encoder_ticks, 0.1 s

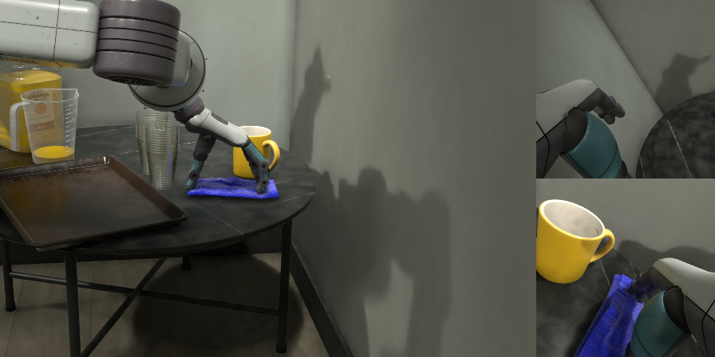R joints 134 49 -107 100 44 -77 106, 894 -306 428, 2 -1 -100, 74 -67 2, 119, tips 16 -15 151, 30 133 152, 6 130 155. L joints 125 32 -42 118 49 -115 56, 790 100 855, 14 0 -99, -99 0 -14, 119, tips 21 14 152, 30 -130 154, 6 -130 154. Torso joints 33. Camera -138 -1476 1001, 66 67 -34, 72 -69 4
3571,2604,826,3183,2552,1170,3253,119,16,-15,151,30,133,152,6,130,155,3466,2413,1570,3392,2610,741,2685,119,21,14,152,30,-130,154,6,-130,154,33

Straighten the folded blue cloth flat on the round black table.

3583,2610,838,3190,2563,1164,3230,119,17,-16,151,30,133,153,6,130,155,3466,2413,1570,3393,2610,741,2685,119,21,14,152,30,-130,154,6,-130,154,33
